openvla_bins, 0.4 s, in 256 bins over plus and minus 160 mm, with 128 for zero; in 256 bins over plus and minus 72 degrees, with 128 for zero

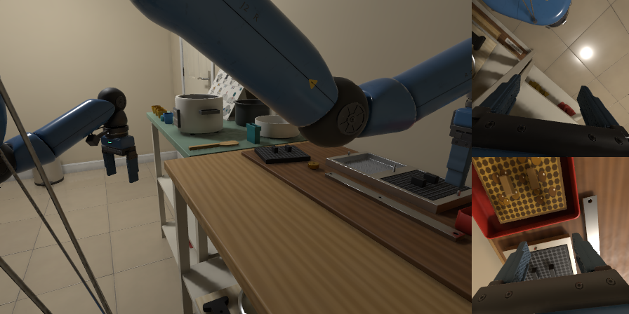R 428 33 513, 1 94 33, -93 13 -34, 70. L -349 53 863, 0 95 32, -85 -17 49, 94. Base. Camera 1150, 1 -95 -32

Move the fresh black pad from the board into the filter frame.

83 109 182 133 135 118 199 128 128 128 128 128 128 255 128 128 128
